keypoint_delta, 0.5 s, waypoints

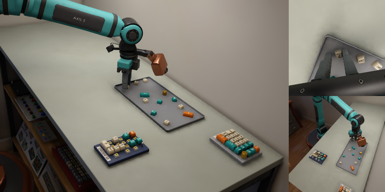R -20 634 1161, 0 100 0, 29 0 96, 26. Camera 658, 4 51 86, 100 -8 0

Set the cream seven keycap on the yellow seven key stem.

R502507504507499525492499475
